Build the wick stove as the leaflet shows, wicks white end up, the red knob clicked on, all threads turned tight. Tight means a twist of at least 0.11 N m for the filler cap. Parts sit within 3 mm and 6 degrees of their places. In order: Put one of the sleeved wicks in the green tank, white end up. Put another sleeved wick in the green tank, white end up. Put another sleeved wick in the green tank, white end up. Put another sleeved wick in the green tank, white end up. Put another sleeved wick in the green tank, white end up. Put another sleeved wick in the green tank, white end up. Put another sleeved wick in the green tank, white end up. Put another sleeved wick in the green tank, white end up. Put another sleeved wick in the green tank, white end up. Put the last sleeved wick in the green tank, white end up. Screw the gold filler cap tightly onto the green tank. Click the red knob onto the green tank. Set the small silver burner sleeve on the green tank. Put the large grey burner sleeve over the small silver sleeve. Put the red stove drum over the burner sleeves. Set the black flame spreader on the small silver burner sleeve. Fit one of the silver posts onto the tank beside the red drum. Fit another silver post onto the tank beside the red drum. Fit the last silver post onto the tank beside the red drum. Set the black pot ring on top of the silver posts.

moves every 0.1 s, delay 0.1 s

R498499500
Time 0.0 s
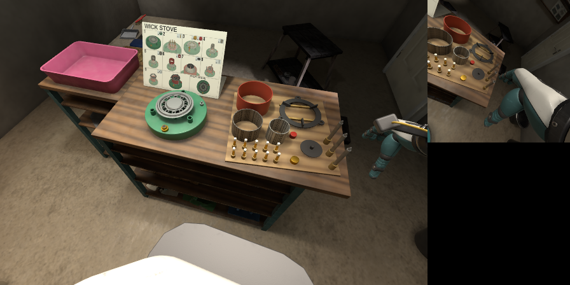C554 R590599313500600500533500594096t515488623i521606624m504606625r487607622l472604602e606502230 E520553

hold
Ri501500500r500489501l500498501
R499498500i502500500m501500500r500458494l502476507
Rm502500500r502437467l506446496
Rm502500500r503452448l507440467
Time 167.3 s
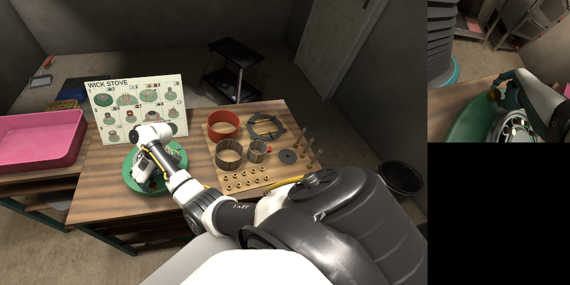C552 R435671334500600502435502424003t501536624i532563625m507545570r490542562l479541556e491618289 E461552

Rt511506499i493489496
Rt511507498i492489496
Rt511507497i491489495
Rt512509497i492489496
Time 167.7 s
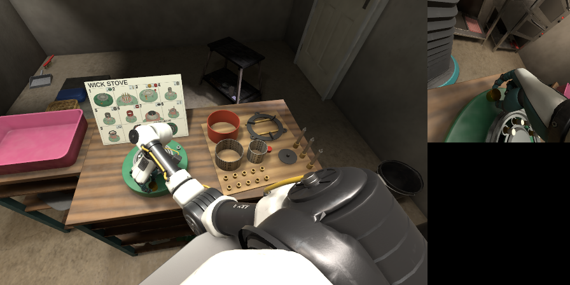C552 R435671334500600502435502424009t505531624i526565626m507545570r490542562l479541556e491618289 E461552

Rt511510497i493488496
Rt511511496i495487496
hold
Rt504499500i498500500
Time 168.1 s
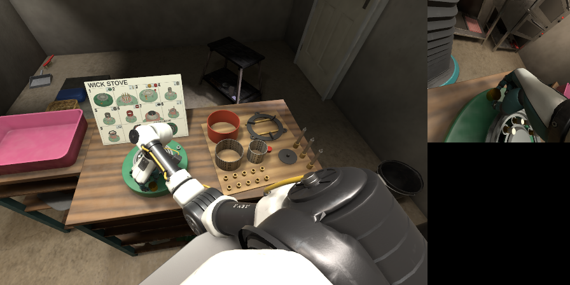C552 R435671334500600502435502424013t514528624i516567625m507545570r490542562l479541556e491618288 E461552

Rt502497500i499503500
Rt501495500i499504500
Rt498497499i502502499
Rt490499500i509500500
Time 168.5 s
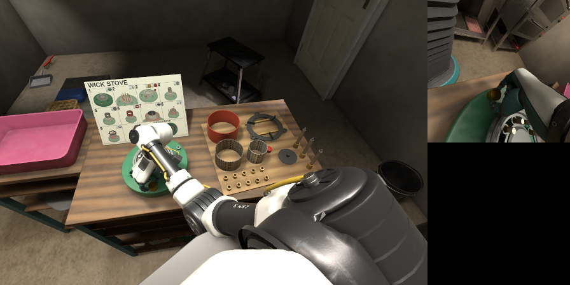C552 R435671334500600503435502424019t517524624i515571625m507545570r490542562l479541556e491618288 E461552

Rt484504500i515496500
Rt483508500i515492500
Rt491509500i508491499
Rt501511499i499490498
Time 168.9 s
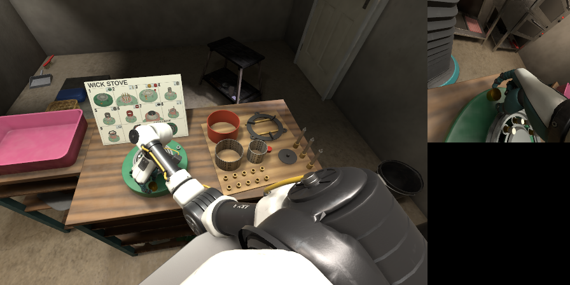C552 R435671334500600502435502424013t498528624i532566625m507545570r490542562l479541556e491618288 E461552

Rt508513499i493487497
Rt510512498i492486496
Rt510506500i493489497
Rt511505499
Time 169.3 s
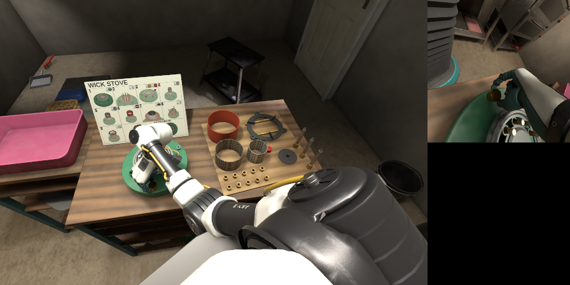C552 R435671334500600502435502424003t501536624i531563625m507545570r490542562l479541556e491618289 E461552

Rt511506499i492489496
Rt511507498i492489496
Rt512508497i492489495
Rt512510496i492488495
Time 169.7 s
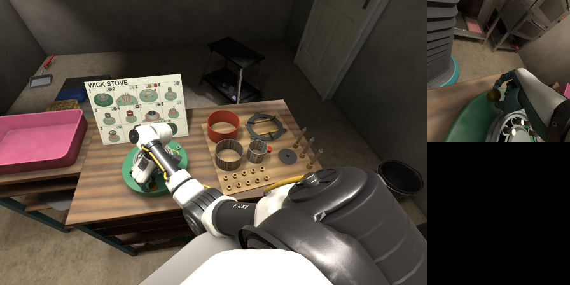C552 R435671334500600502435502424010t506530625i525566626m507545570r490542562l479541556e491618289 E461552

Rt511511496i493487496
Rt510512496
hold
Rt504498500i498501500
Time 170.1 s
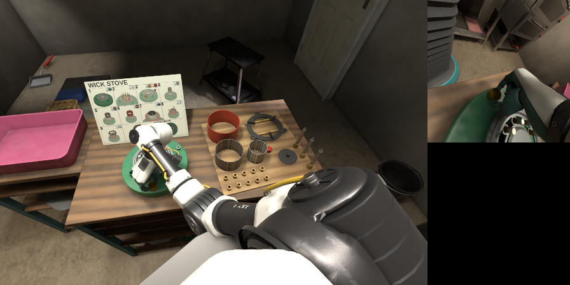C552 R435671334500600502435502424014t514528624i516568625m507545570r490542562l479541556e491618288 E461552

Rt503495500i498504500
Rt502495500i499504499
Rt494498500i506501499
Rt486502500i513497500
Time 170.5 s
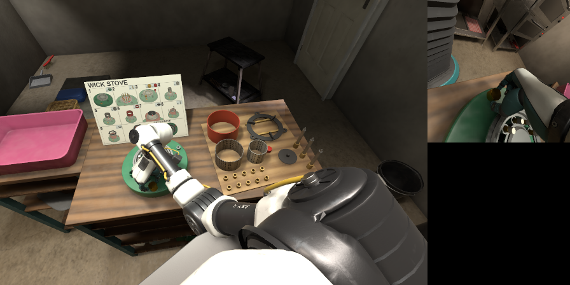C552 R435671334500600503435502424020t515523624i516571624m507545570r490542562l479541556e491618289 E461552

Rt483507500i516493500
Rt488509500i512491500
Rt497510500i503491499
R500499499t505512499i495488498
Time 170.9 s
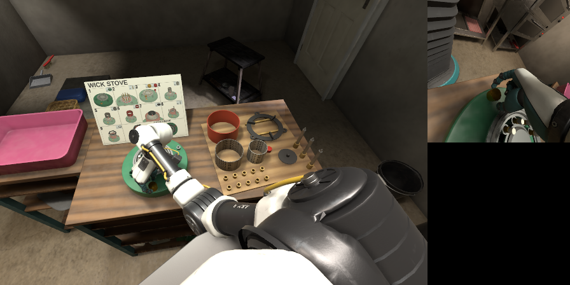C552 R435671334500600502435502424010t498530624i533565625m507545570r490542562l479541556e491618288 E461552

R500499499t510512498i492486496
Rt510506500i493488497
Rt510506500i493489497
Rt510505499i492489496
Rt512506498i492489496
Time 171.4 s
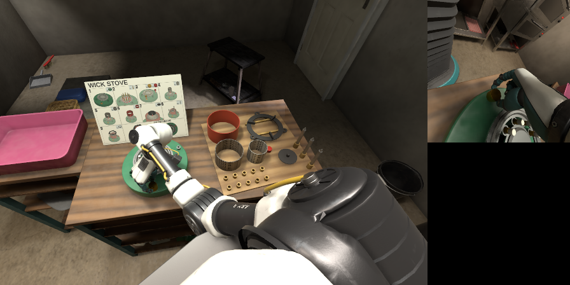C552 R435671334500600502435502424004t502535624i530563625m507545570r490542562l479541556e491618289 E461552

Rt513506497i492489495
Rt514507498i492489496
Rt515508498i493489496
Rt515509498i494488496
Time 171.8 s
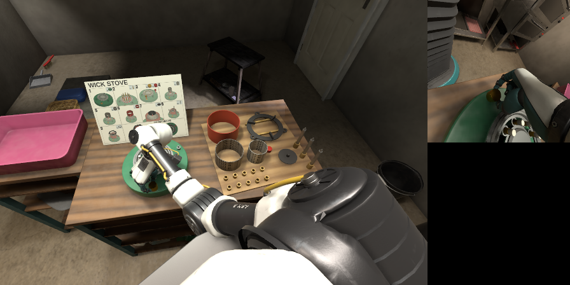C552 R435671334500600502435501424008t504532623i523566625m507545570r490542562l479541556e491618289 E461552

hold
Rt510494501i498502500
Rt510491501i499505500
Rt508492501i499506500
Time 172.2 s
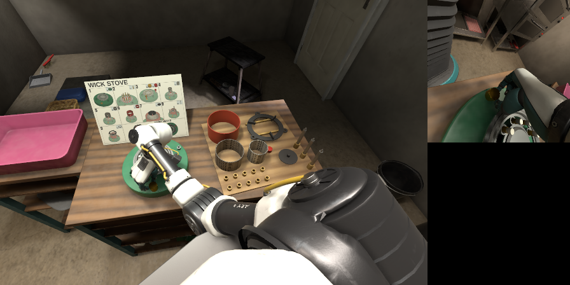C552 R435671334499600503435502424010t509531623i515566625m507545570r490542562l479541556e492618288 E461552

Rt498496500i503503500
Rt488500500i510499500
Rt483505500i515495500
Rt485508500i515492500
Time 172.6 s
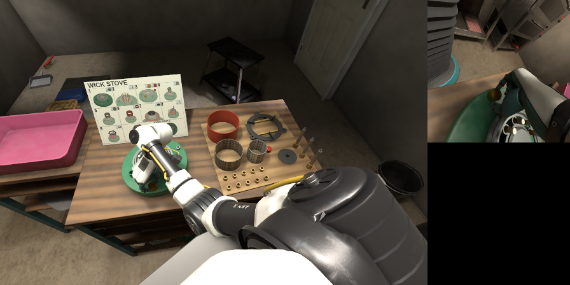C552 R435671334500600503435502424020t511523624i519571625m507545570r490542562l479541556e491618289 E461552

Rt494509499i507491499
Rt503511499i498489498
Rt509513499i492487497
Rt510508500i492488497
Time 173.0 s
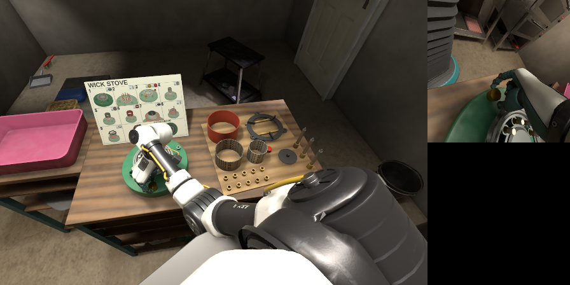C552 R435671334500600502435502424006t499533624i533563625m507545570r490542562l479541556e491618288 E461552

Rt510506500i493489497
Rt510506499i493489496
Rt511506499i492489496
Rt512506498i492489496
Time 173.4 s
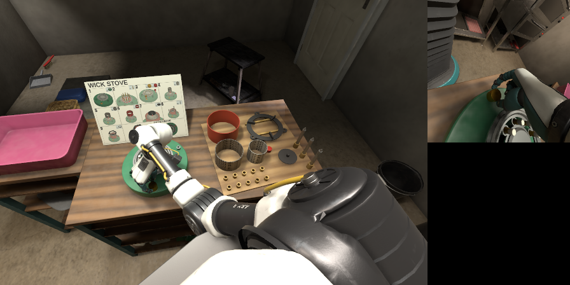C552 R435671334500600502435502424005t502534624i530564626m507545570r490542562l479541556e491618289 E461552

Rt513507498i492489496
Rt514507497i493489495
Rt515508498i494488496
Ri496488496
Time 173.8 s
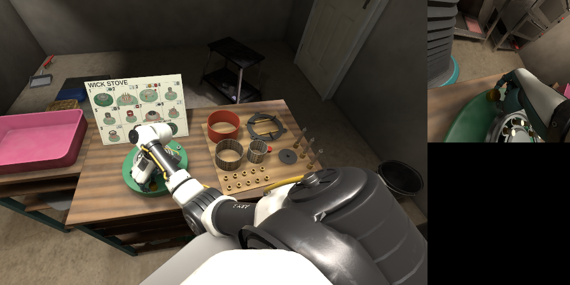C552 R435671334499600502435501424007t505533623i521566625m507545570r490542562l479541556e491618289 E461552

Rt510494501i497502500
Rt508492501i498504500
Rt508491501i499506500
Rt501495500i502503500
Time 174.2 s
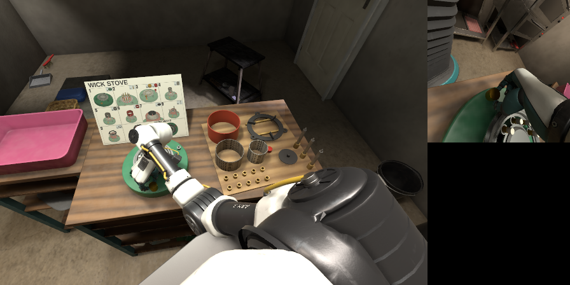C552 R435671334500600503435502424015t513527624i515568625m507545570r490542562l479541556e492618288 E461552

Rt492499500i508501500
Rt486503500i514496500
R499499499t485508500i515493500
Rt490509500i509492500
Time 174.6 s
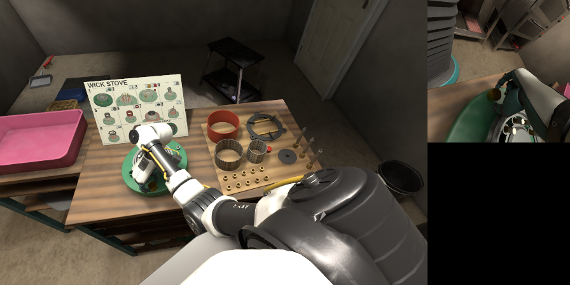C552 R435671334500600503435502424019t507524624i524570625m507545570r490542562l479541556e491618289 E461552

Rt499510500i501491499
Rt507512499i494487497
Rt510512498i492486496
Rt510506500i493489497
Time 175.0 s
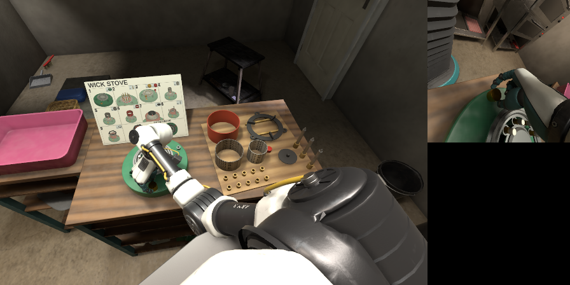C552 R435671334500600502435502424004t500535624i532563625m507545570r490542562l479541556e491618288 E461552

hold
Rt510506499
Rt510506499i493489496
hold
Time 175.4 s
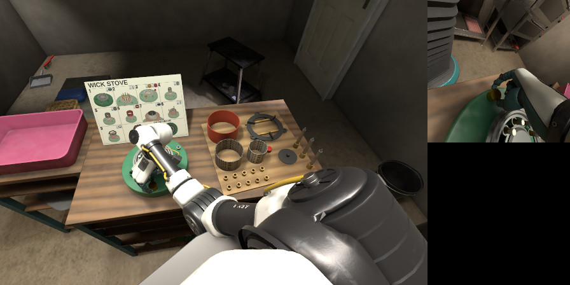C552 R435671334500600502435502424005t502535624i530564626m507545570r490542562l479541556e491618289 E461552

Rt511506499i493489496
hold
Rt511506498i495489496
hold
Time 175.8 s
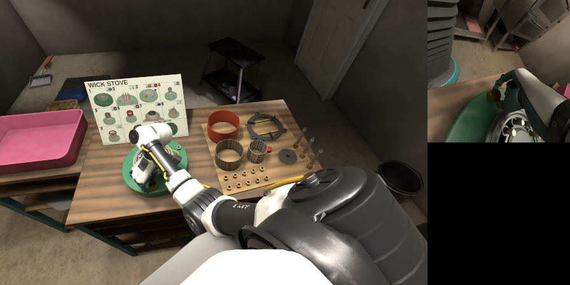C552 R435671334500600502435501424006t503534623i525565625m507545570r490542562l479541556e491618289 E461552

Rt503494501i499500499
Rt501492501i501503499
Ri502503499
Rt497497500i503500500
Rt494501500i505497500
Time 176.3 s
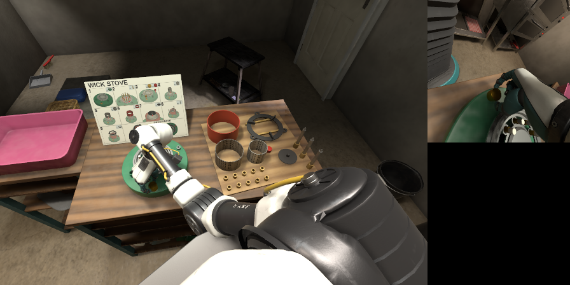C552 R435671334500600502435502424015t504527624i526569625m507545570r490542562l479541556e491618289 E461552

Rt493504500i506495500
Rt494505500i505494500
Rt500507500i500493499
Rt506510500i495489498
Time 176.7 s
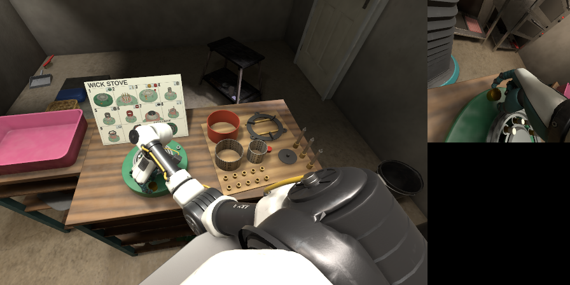C552 R435671334500600503435502424011t497529624i533566625m507545570r490542562l479541556e491618288 E461552

Rt511512499i492486497
Rt511507500i493488497
hold
hold
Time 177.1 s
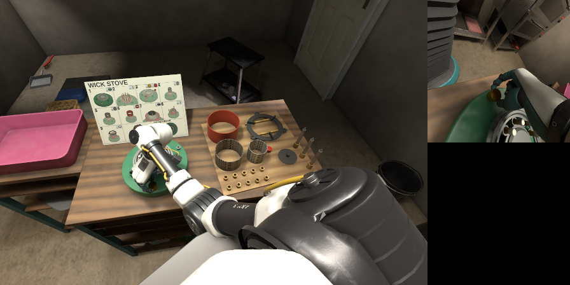C552 R435671334500600502435502424004t501535624i531563625m507545570r490542562l479541556e491618289 E461552

Rt509506499i493489496
hold
Rt510506499
Ri494489496
hold
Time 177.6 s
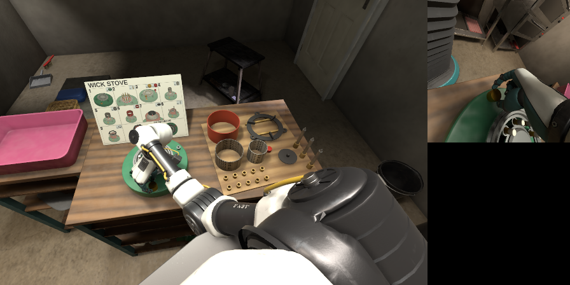C552 R435671334500600502435501424005t502534624i529564625m507545570r490542562l479541556e491618289 E461552

hold
Rt501497500i500498499
Rt499495500i502500499
Rt498494500i503501499
Rt497497500
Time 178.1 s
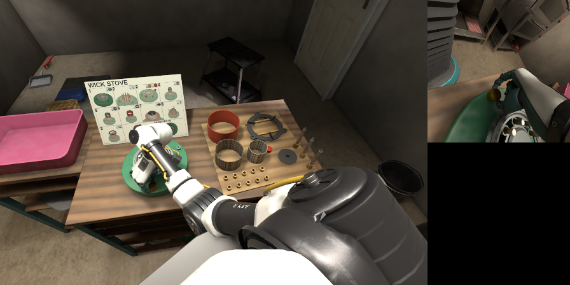C552 R435671334500600502435502424009t502532624i529566625m507545570r490542562l479541556e491618289 E461552

Rt497500501i502498500
Rt496502500i502497500
Rt497503500i502496500
Rt500504500i500495499
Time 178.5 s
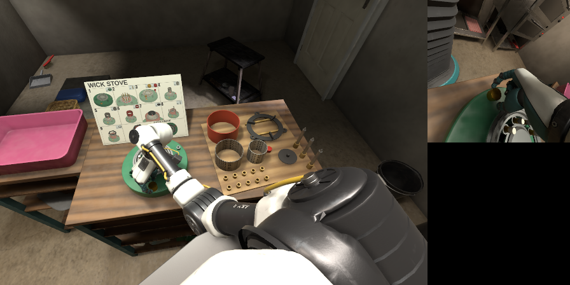C552 R435671334500600503435502424011t498529624i533566625m507545570r490542562l479541556e491618288 E461552

Rt505507500i496492498
Rt509511499i492488497
Rt510511499i491486497
Rt510506500i493489497
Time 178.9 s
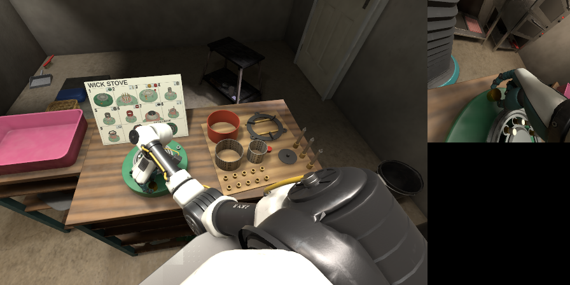C552 R435671334500600502435502424003t500536624i532563625m507545570r490542562l479541556e491618288 E461552

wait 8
Rt505506499i495490497
Rt500500499i500497499
Rt496496500i502501499
Rt499494500i501502499
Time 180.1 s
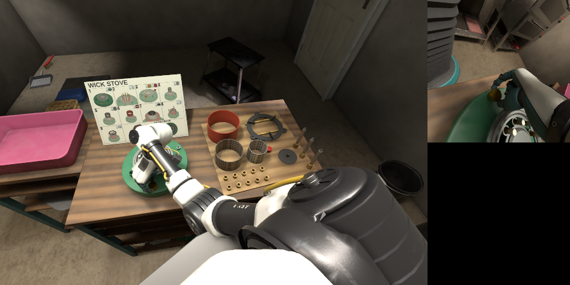C552 R435671334500600502435502424005t499534623i532563625m507545570r490542562l479541556e491618289 E461552

Rt504492501i495505500
Rt511492500i488506500
Rt515493500i485505500
Rt499501500i501500500
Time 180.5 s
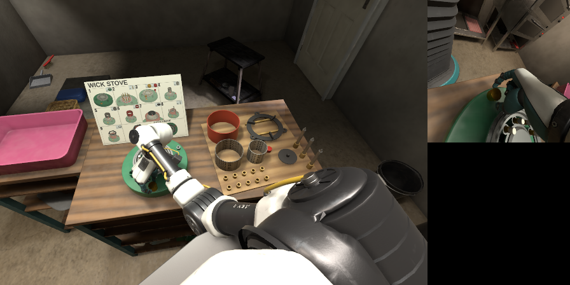C552 R435671334500600503435502424016t504526624i526569625m507545570r490542562l479541556e491618289 E461552

Rt501500501i499500501m500499502r500499501l500500501
Rt505498500i495500500m500499504r500500502l500498503
Ri493501500m500499504r500500502
Rt504508500i495498500r500499503l500499502
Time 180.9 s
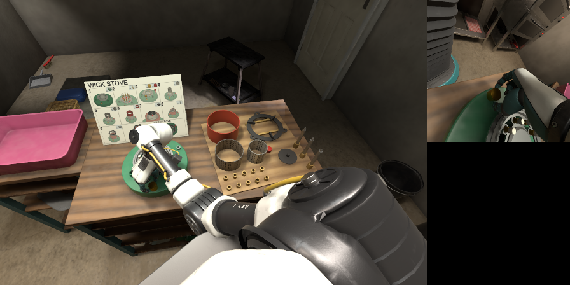C552 R435671334500600503435502424018t510524625i520571626m507544572r490541563l478540557e491618288 E461552

Rt501506500i498497500
Rt501506500i499495500
Rt501500499i500494500
Rt501508498i501494499r500500499
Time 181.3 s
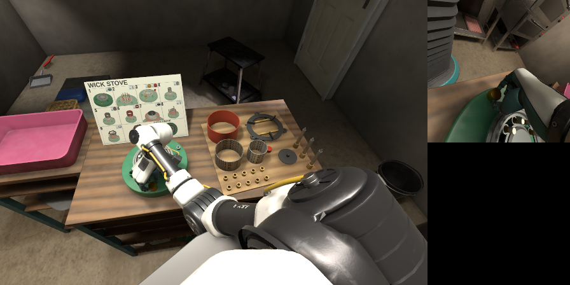C552 R435671334500600503435502424015t514527625i515569626m507543574r490540566l478539559e491618288 E461552

Rt502515496i502488497m500500497r500500497l501501498
Rt502522493i502483494
Rt502521494m500500497r500500497l501501497
R500498498500502500500i503483495m500500497r500500497
R500498498501506500500t503520494m500500497r500500497l500500498
R500498498501510500500m500500497r500500497l500500498
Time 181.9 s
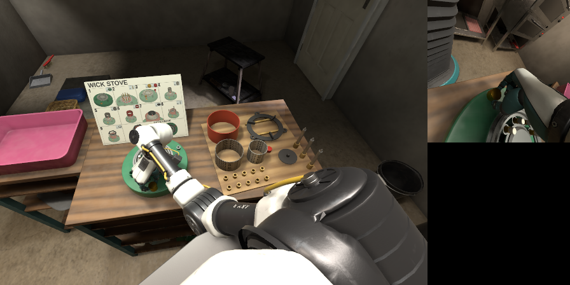C552 R435671334500600502435502424012t514529624i515567625m507543570r490540562l479540556e491618288 E461552

R500498498500512500500
R500498499500512500500m500500497r500501497l500501498
R500498499500512500500
R500498499500512500500t506520494m500500497r500501498l500501498
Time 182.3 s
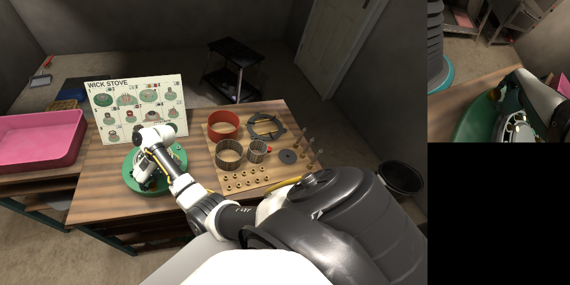C552 R435671334500600503424502435012t512529624i517567625m507543566r490541558l478541553e494621285 E461552

R500498499500513500500
R500498499501511500500t509520494m500501498r499501499l500501498
R500498499501508500500
R500498499501506500500
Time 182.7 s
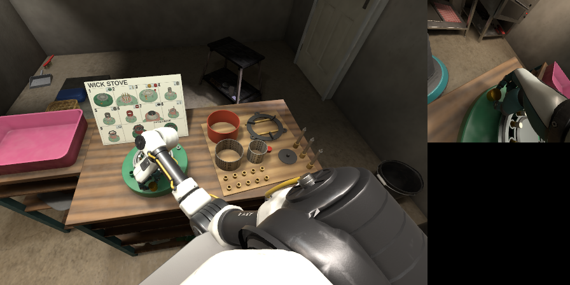C552 R435671334500600502416502446012t510529624i517567625m507544564r490542557l478542551e496622283 E461552

R501498498500505500500t510520494m500501499r500501499
R501498497500504500500
R501498496500504500500
R501498496500505500500
